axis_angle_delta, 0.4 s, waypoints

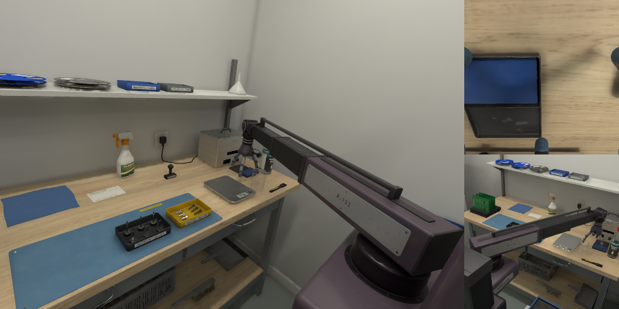R 790 -372 44, 0 0 -100, 49 87 0, 142, tips 0 -82 147, 71 41 147, -71 41 147. Camera 46 555 549, 63 -70 -34, -70 -70 13

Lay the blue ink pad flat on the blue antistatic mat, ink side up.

position: 4.3 -5.4 -0.1; rotation: 0.04 0.02 1.00 0.5
